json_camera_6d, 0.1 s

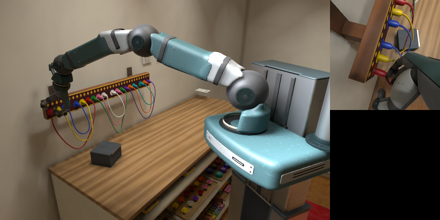R -486 14 1017, -76 65 6, 49 51 71, 18, tips 17 25 107, 17 72 107, 6 44 74. Base. Camera 1506, 0 -93 -37
{"arm": {"position": [-0.486, 0.014, 1.017], "rotation": [-0.435, -0.565, 0.701, 0.488, 0.506, 0.711], "gripper": 0.018, "thumb": [0.017, 0.025, 0.107], "index": [0.017, 0.072, 0.107], "middle": [0.006, 0.044, 0.074]}, "base": [0.000, 0.000, 0.000]}

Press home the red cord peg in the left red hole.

{"arm": {"position": [-0.493, 0.008, 1.016], "rotation": [-0.423, -0.581, 0.695, 0.486, 0.502, 0.715], "gripper": 0.015, "thumb": [0.017, 0.025, 0.106], "index": [0.017, 0.068, 0.108], "middle": [0.006, 0.044, 0.074]}, "base": [0.000, 0.000, -0.001]}
